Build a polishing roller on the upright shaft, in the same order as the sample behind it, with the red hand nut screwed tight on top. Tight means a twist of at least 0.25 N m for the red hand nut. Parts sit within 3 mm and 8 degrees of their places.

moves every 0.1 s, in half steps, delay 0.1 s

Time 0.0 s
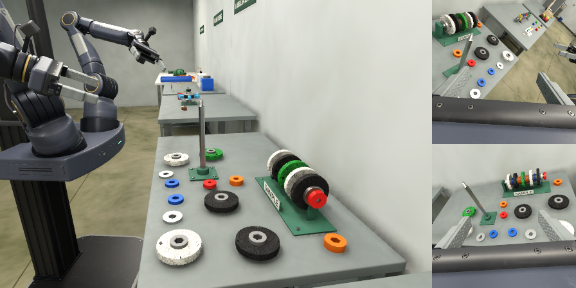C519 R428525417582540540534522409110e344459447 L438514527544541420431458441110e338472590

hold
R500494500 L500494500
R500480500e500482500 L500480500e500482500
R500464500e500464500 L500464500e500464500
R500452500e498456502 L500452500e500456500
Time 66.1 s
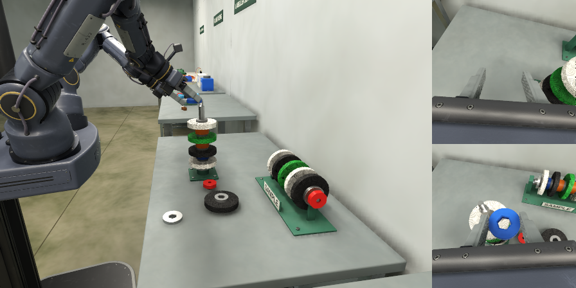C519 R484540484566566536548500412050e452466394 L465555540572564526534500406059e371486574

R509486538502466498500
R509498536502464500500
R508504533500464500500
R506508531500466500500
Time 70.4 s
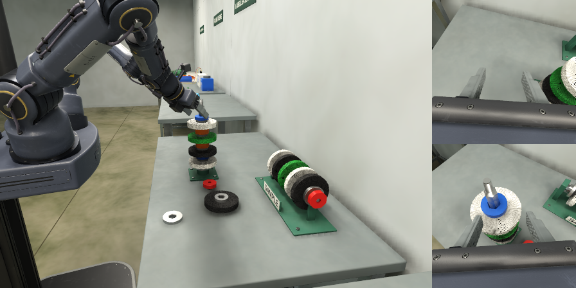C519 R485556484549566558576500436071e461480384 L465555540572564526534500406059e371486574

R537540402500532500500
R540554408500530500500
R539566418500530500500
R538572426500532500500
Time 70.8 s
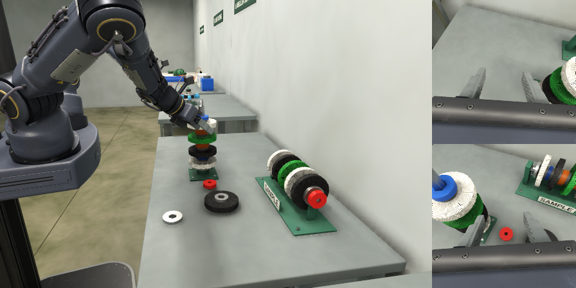C519 R492564466559565547562500422063e459485371 L465555540572564526534500406059e371486574

R535578434500534498500
R535586436500536498500
R532588442500536500500
R532592442500534500500
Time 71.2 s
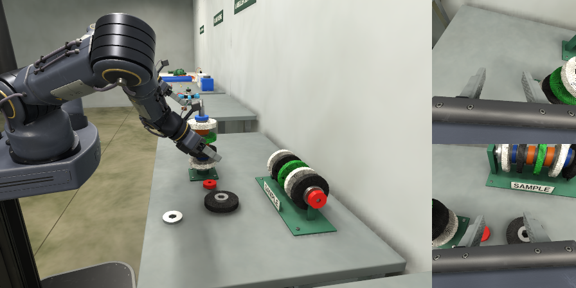C519 R501584449570565529538500408063e463503365 L465555540572564526534500406059e371486574

R526582453500528498500
R519564462500522500500
R511542475500516500500
hold
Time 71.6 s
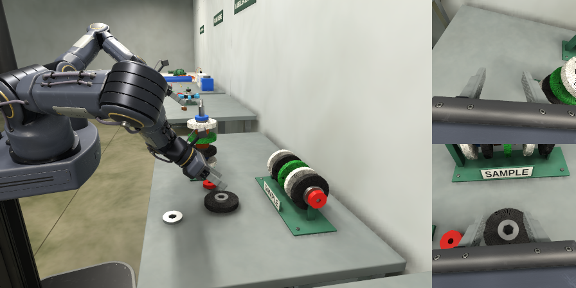C519 R506600440575565515520500402063e466520364 L465555540572564526534500406059e371486574

R500502498
R498498500
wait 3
R498498502
hold
hold
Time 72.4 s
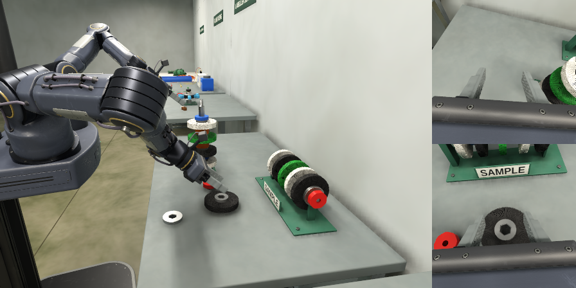C519 R506601439575565514518500402063e466522365 L465555540572564526534500406059e371486574

hold
R498520500500502500500
R500540500
R500544498
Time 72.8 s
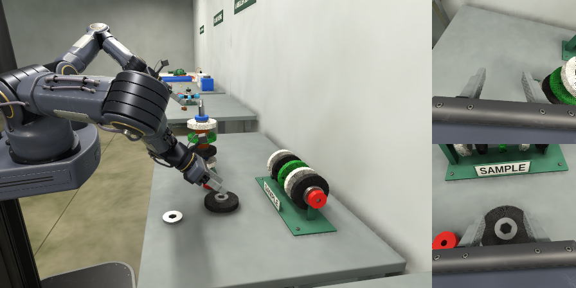C519 R506604439575565513517500401063e467524365 L465555540572564526534500406059e371486574

R498536498
R498520500
hold
R498498500
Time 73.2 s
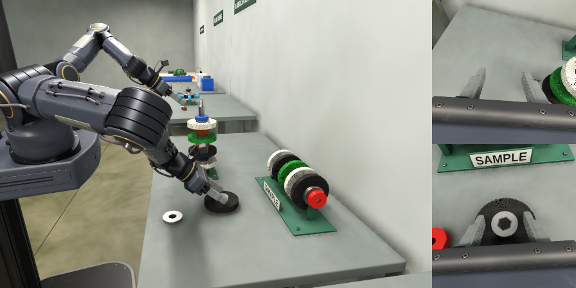C519 R507611439575565513517500401063e467530366 L465555540572564526534500406059e371486574

R498498500500502500460
R498498498500502500460
R498498500500500500460
hold
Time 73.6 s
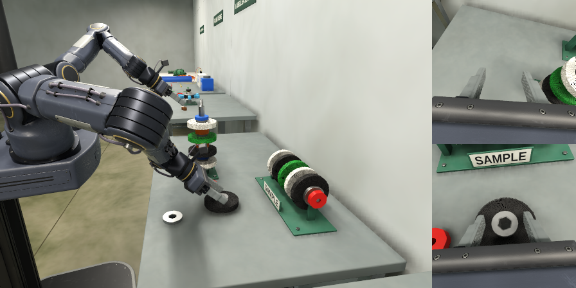C519 R507611439575565512516500401061e467531366 L465555540572564526534500406059e371486574

R500498500500500500460
R500498500500500498460
R500494500500500498490
R498470502500500500490
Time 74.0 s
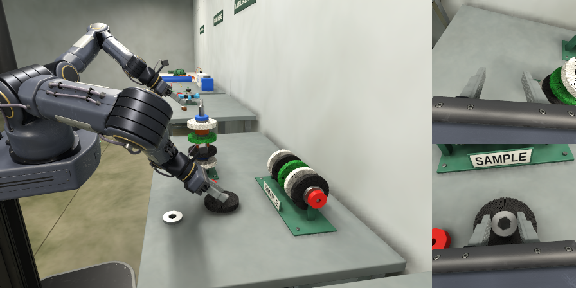C519 R507610439575565512516500401042e467531366 L465555540572564526534500406059e371486574

R495440505500500500490
R492412517500498500500
R490398529500494500500
R487392539500492500500e498422514
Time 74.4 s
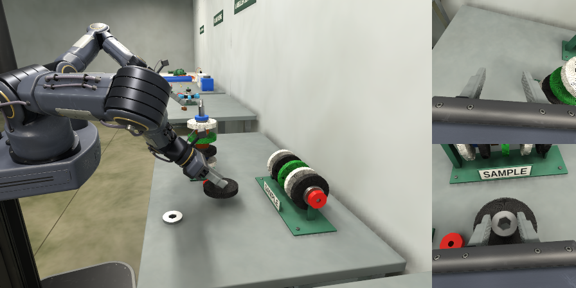C519 R506596442575565513518500402042e467522366 L465555540572564526534500406059e371486574

R484394542500492500500
R486394545500494500500
R486394547500492498500
R484398544500492498500
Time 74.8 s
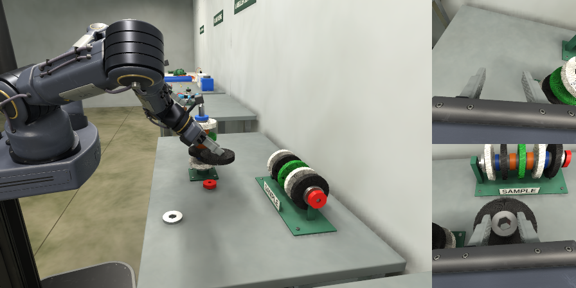C519 R503574451574565517523500403042e466504370 L465555540572564526534500406059e371486574

R484394546500492500500e481430520
R486396545500492500500
R486396547500492500500
R483398552500492500500
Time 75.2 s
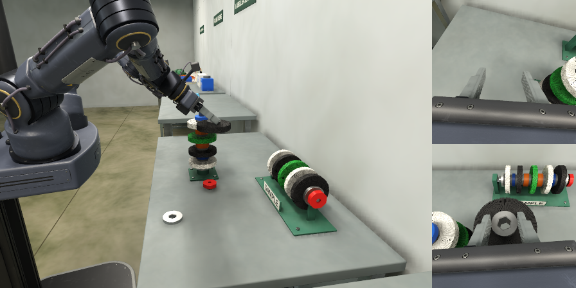C519 R500552461573565522529500404042e462488374 L465555540572564526534500406059e371486574

R480404560500492500500e488460533
R476422574502492498500
R472440587502490498500
R467466599500490500500
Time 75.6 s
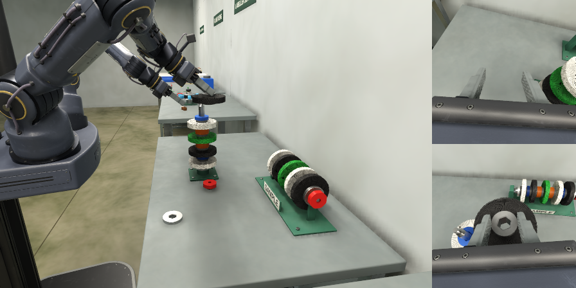C519 R496533476572565526535500406042e459479382 L465555540572564526534500406059e371486574

R467490601500492500500e528514594
R473504585500494500500
R480508560500496500500
R488504531
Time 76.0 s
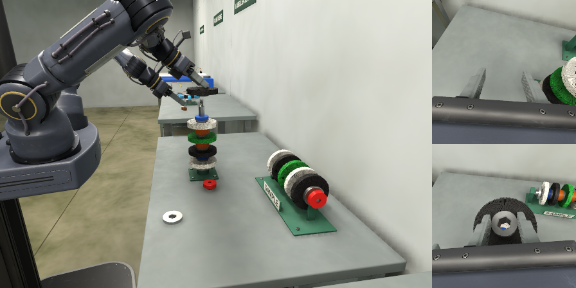C519 R490531496570565530540500408042e464480401 L465555540572564526534500406059e371486574

R495502507502498498500
R498500498
hold
hold
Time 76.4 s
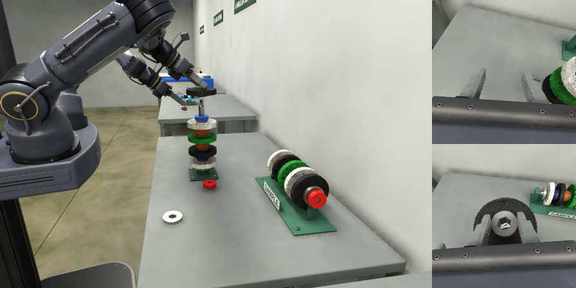C519 R489532498570565531541500409042e465481405 L465555540572564526534500406059e371486574

hold
hold
R499498496
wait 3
R498514498
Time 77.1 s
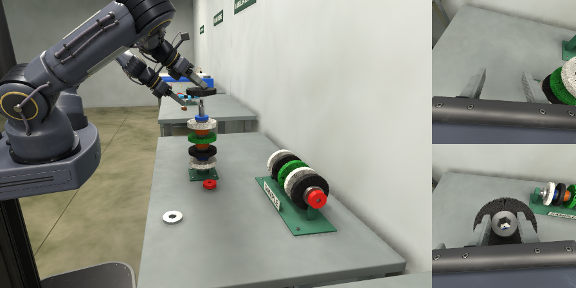C519 R489532498570565531541500409042e465481404 L465555540572564526534500406059e371486574

R499532496
R499542496
R498544498
R496546499e514528514
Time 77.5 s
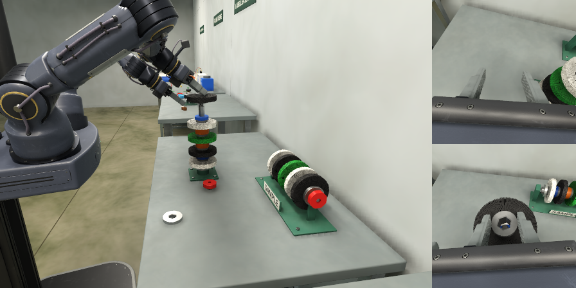C519 R489539498570565531541500409042e466483405 L465555540572564526534500406059e371486574

R496546497e515530512
R498542498e513526510
R498534498e509520507
R498518498e505512505
